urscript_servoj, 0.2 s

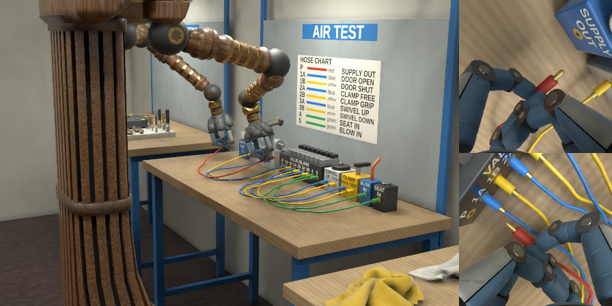R joints -3 79 -111 76 71 -84 -91, 661 105 69, 17 -31 -94, -98 4 -19, 0, tips 0 35 115, 12 0 157, 0 -7 139, -11 0 157. L joints 66 92 -128 101 68 -41 -126, 659 486 59, 27 2 -96, 96 10 27, 0, tips 0 -34 115, 11 -1 157, 0 7 140, -12 -1 157. Torso joints 465. Base. Camera -643 -2087 628, 45 87 -20, 89 -46 0
servoj([-0.0483, 1.3711, -1.9323, 1.3217, 1.2346, -1.4670, -1.5821]) # right
rq_move(255) # right
set_thumb([0.000, 0.035, 0.115]) # right
set_index([0.012, 0.000, 0.157]) # right
set_middle([0.000, -0.007, 0.139]) # right
set_ring([-0.011, 0.000, 0.157]) # right
servoj([1.1451, 1.6058, -2.2405, 1.7596, 1.1832, -0.7189, -2.2019]) # left
rq_move(255) # left
set_thumb([0.000, -0.034, 0.115]) # left
set_index([0.011, -0.001, 0.157]) # left
set_middle([0.000, 0.007, 0.140]) # left
set_ring([-0.012, -0.001, 0.157]) # left
set_torso([0.465])
set_base([0.000, 0.000, 0.0000])

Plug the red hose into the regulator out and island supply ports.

servoj([-0.1020, 1.3499, -1.9403, 1.2541, 1.2121, -1.4343, -1.6507]) # right
set_thumb([0.000, 0.034, 0.121]) # right
set_index([0.004, 0.000, 0.152]) # right
set_middle([0.000, -0.013, 0.131]) # right
set_ring([-0.004, 0.000, 0.152]) # right
servoj([1.1685, 1.5650, -2.2228, 1.7232, 1.1868, -0.7122, -2.3197]) # left
set_thumb([0.000, -0.034, 0.119]) # left
set_index([0.004, -0.001, 0.151]) # left
set_middle([0.000, 0.013, 0.131]) # left
set_ring([-0.004, -0.001, 0.151]) # left
set_torso([0.464])
set_base([0.000, 0.000, 0.0002])
